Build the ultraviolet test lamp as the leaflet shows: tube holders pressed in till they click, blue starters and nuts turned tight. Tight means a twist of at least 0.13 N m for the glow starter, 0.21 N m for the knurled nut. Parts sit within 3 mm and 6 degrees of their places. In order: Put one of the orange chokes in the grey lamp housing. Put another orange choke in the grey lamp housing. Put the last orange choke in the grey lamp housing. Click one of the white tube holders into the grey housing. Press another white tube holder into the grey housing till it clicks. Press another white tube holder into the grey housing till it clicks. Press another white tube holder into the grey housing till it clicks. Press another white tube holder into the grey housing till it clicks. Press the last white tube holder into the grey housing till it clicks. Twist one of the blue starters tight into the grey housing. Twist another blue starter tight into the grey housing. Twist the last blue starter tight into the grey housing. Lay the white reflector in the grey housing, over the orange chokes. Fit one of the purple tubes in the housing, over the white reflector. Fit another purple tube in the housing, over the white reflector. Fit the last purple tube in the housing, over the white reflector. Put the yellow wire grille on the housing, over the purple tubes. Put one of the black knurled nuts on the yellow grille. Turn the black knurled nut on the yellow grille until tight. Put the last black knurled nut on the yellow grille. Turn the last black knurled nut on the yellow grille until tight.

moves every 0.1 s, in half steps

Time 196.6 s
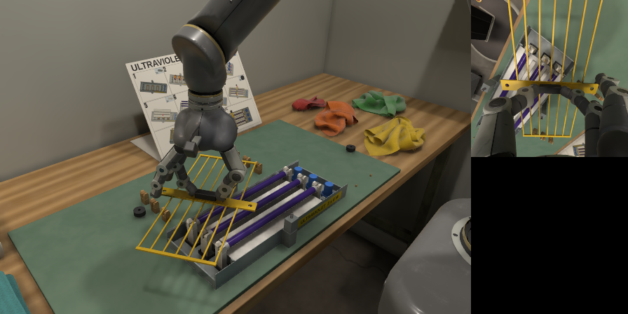C530 R487604401498600500403498525037t500470675i530594676m500530678r470597676e554470364

R608498554501564498500
R603500550498562499500
R586506539498550499500
R566514530501536498500
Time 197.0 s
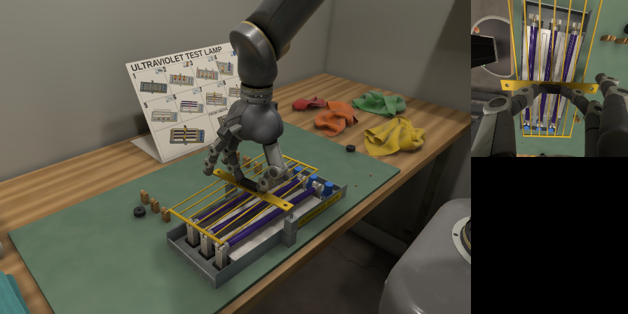C530 R510605411498600500425499566037t500470675i530594676m500530678r470597676e562467363

R538514520501522498500
R516512508501510498500
hold
hold
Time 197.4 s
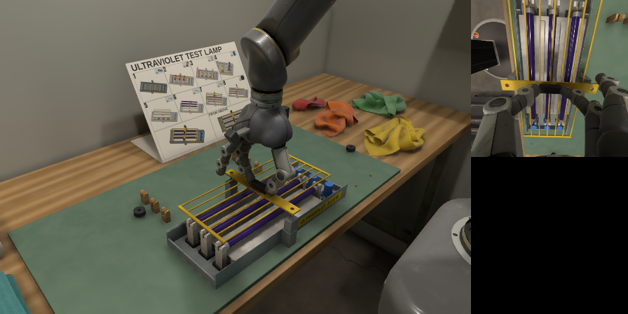C530 R515608414499600501432499573037t500470675i530594676m500530678r470596676e563467364

hold
R500498500
hold
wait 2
R500502500
